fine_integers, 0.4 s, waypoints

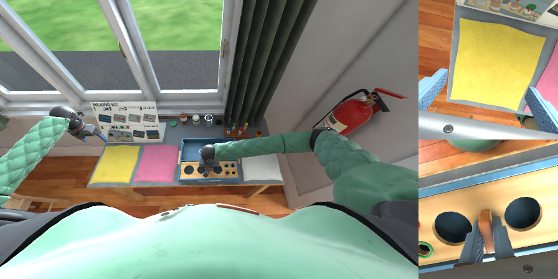R 442 2 72, 0 0 -100, -2 100 0, 14. L 563 665 212, 0 0 -100, 0 -100 0, 110. Base. Head 0 57. Camera 130 5 901, 54 0 -84, 0 -100 0
44180,222,7174,271,-31398,2,1366,56282,66465,21239,31400,-1,-37,11000,0,0,0,-14,9990

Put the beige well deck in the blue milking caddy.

44140,163,6943,274,-31397,-6,0,56253,66461,21259,31410,-1,-42,11000,2,-6,-3,2,9985
